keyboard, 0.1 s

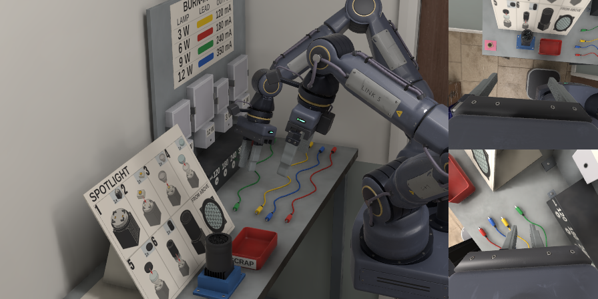R 44 814 1810, -24 95 -19, -61 0 79, 26. L 123 585 1330, -27 96 12, 40 0 92, 110. Base. Camera 926, -1 39 92, 100 2 0

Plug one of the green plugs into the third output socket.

R> a7 f8 s9 q6 l1
